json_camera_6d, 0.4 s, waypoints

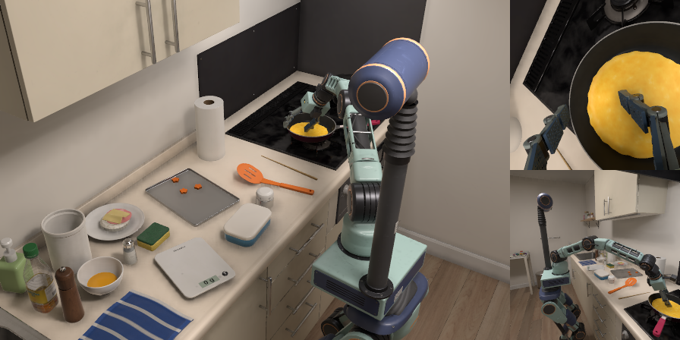R 172 -180 2310, -41 49 77, 91 16 38, 88. Base. Camera 1194, 0 -84 -55
{"arm": {"position": [0.172, -0.180, 2.310], "rotation": [-0.059, -0.856, 0.514, 0.912, 0.163, 0.376], "gripper": 0.088}, "base": [0.000, 0.000, 0.000]}

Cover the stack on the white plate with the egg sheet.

{"arm": {"position": [0.160, -0.176, 2.307], "rotation": [-0.057, -0.854, 0.517, 0.910, 0.168, 0.378], "gripper": 0.066}, "base": [0.000, 0.000, 0.000]}
